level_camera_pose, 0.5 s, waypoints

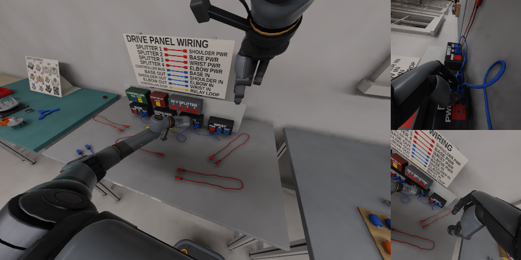R 108 154 290, 0 100 0, 35 0 94, 16, tips 17 24 124, 26 69 125, 6 44 75, -13 40 67. L -38 547 620, 27 66 70, -95 28 11, 0, tips 14 -34 122, 24 -57 124, 6 -45 64, -14 -43 57. Base. Head 20 44. Camera 599, 0 69 72, 100 0 0
R527538323500600500535500594016t500500500i500500500m500500500r500500500 L490637405527566570405528511000t500500500i500500500m500500500r500500500 B500500500 E500500

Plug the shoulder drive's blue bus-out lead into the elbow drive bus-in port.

R527539324500600500535500594016 L490636404527566570405528511004t501503501i500497500 B501500498
